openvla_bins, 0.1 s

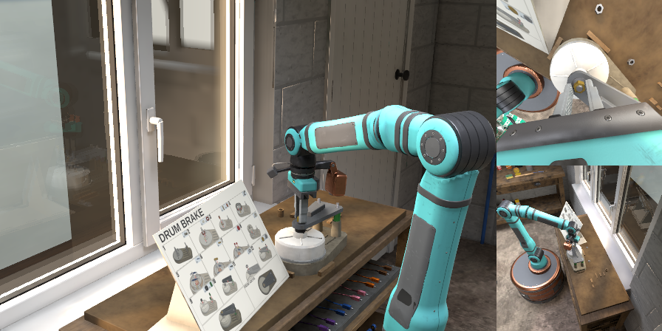R 149 144 1793, -1 95 31, -27 -30 92, 25. Base. Camera 1564, 1 -95 -31

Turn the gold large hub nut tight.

128 128 128 128 88 115 58 128 128 128
